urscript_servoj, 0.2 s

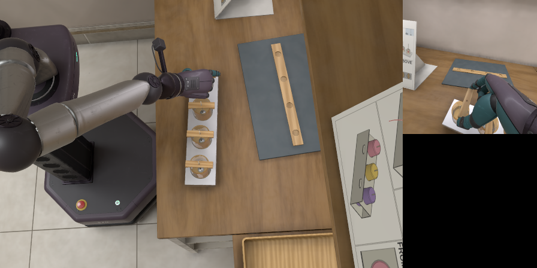R joints 66 58 62 125 40 -12 -59, 496 32 940, 4 52 -85, 100 -8 0, 50, tips 15 4 125, 15 92 127, 7 45 63, -10 43 56, -22 42 51. Torso joints 727. Base. Camera 557 -516 2010, -6 33 -94, 100 -5 -8
servoj([1.1589, 1.0100, 1.0874, 2.1794, 0.6904, -0.2045, -1.0245])
rq_move(122)
set_thumb([0.015, 0.004, 0.125])
set_index([0.015, 0.092, 0.127])
set_middle([0.007, 0.045, 0.063])
set_ring([-0.010, 0.043, 0.056])
set_little([-0.022, 0.042, 0.051])
set_torso([0.727])
set_base([0.000, 0.000, 0.0000])

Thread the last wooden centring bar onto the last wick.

servoj([1.1704, 1.0103, 1.0866, 2.1879, 0.6854, -0.2006, -1.0259])
rq_move(132)
set_thumb([0.016, 0.006, 0.126])
set_index([0.015, 0.091, 0.127])
set_little([-0.021, 0.042, 0.051])
set_base([0.000, 0.000, -0.0002])
